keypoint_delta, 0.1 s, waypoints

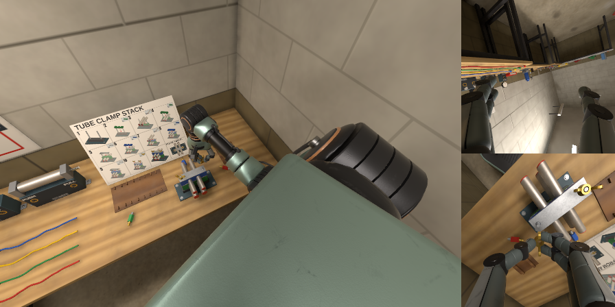R -116 669 455, 0 100 0, -99 0 14, 5, tips 0 -12 144, 12 10 146, -12 10 146. L -525 691 -271, -95 29 -10, 1 -30 -95, 126, tips 0 75 145, 12 -74 147, -12 -74 147. Base. Head -47 54. Camera 824, 0 81 59, 100 0 0

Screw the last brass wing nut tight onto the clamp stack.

R497506480497500502506501501t500510496i500491496m500492497 L501500499499500501499499501 B500500500 E501500
